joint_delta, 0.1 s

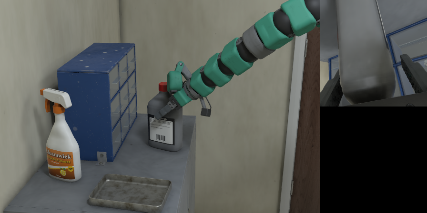R joints 4 11 -33 28 -41 -2 115, 680 42 1032, 71 -25 -66, 33 94 0, 80. Torso joints 421. Camera 488 1411 1547, 14 -93 -34, -99 -15 -1

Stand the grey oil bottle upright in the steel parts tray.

R501500499500501500500460
